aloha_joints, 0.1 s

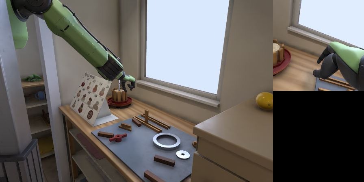R joints -9 45 95 -59 87, 458 -507 196, 30 -4 -95, 42 -89 17, 13, tips 15 27 124, 15 66 125, 6 44 74, -10 40 66. Torso joints 908. Camera -696 -446 529, 95 -10 -28, -10 -100 0
[-0.157, 0.783, 1.657, -1.026, 1.525, 0.14, 0.015, 0.027, 0.124, 0.015, 0.066, 0.125, 0.006, 0.044, 0.074, -0.010, 0.040, 0.066, 0.908]

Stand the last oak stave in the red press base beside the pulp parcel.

[-0.364, 0.927, 1.670, -0.887, 1.753, 0.14, 0.015, 0.027, 0.124, 0.014, 0.067, 0.125, 0.006, 0.044, 0.074, -0.010, 0.040, 0.066, 0.908]
